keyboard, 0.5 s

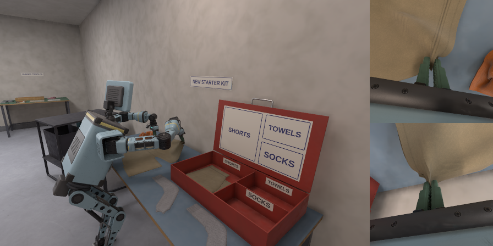R -13 579 1566, 34 90 26, -61 0 79, 3. L -301 637 1812, 6 100 4, -59 1 80, 10. Base. Camera 1561, 0 26 97, 100 -1 0

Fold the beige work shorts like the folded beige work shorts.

R> a39 r39 s30 i1 l1 x3 L> a25 r24 s19 i2 l3 x4
